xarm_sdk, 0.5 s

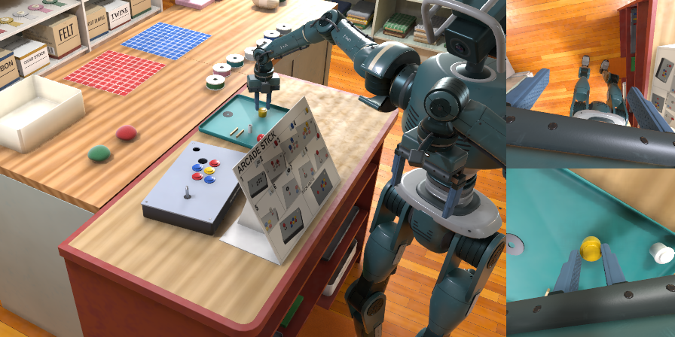R -3 -762 46, -1 0 -100, -88 48 1, 29. L 389 149 426, 0 0 -100, 0 -100 0, 110. Base. Camera 1182 581 1114, -52 -61 -60, -77 64 2
right.set_servo_cartesian([-3.1, -762.5, 45.6, 179.7, -0.3, -118.6])
right.set_gripper_position(226)
left.set_servo_cartesian([389.1, 149.0, 426.3, 180.0, -0.1, 0.1])
left.set_gripper_position(850)
base.move(0.0, 0.0, 0.0)

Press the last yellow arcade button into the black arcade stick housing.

right.set_servo_cartesian([-3.1, -762.5, 40.6, 179.7, -0.3, -119.2])
right.set_gripper_position(95)
left.set_servo_cartesian([389.0, 148.9, 425.7, 180.0, 0.0, 0.1])
base.move(-0.1, 0.0, 0.0)
